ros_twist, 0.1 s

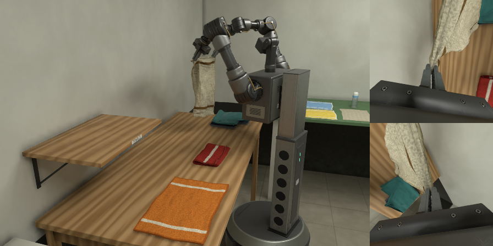R 515 -91 529, 57 0 -82, 82 0 57, 4. L 512 134 530, 58 0 -82, -82 -1 -58, 5. Base. Camera -750 1810 765, 60 -74 -31, -78 -62 -2

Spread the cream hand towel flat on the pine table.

right_twist: {linear: {x: 0.000, y: 0.000, z: 0.000}, angular: {x: 0.00, y: 0.00, z: 0.00}}
right_gripper: {position: 0.002}
left_twist: {linear: {x: 0.000, y: 0.000, z: 0.000}, angular: {x: 0.00, y: 0.00, z: 0.00}}
left_gripper: {position: 0.000}
cmd_vel: {linear: {x: -0.002, y: 0.000}, angular: {z: 0.48}}
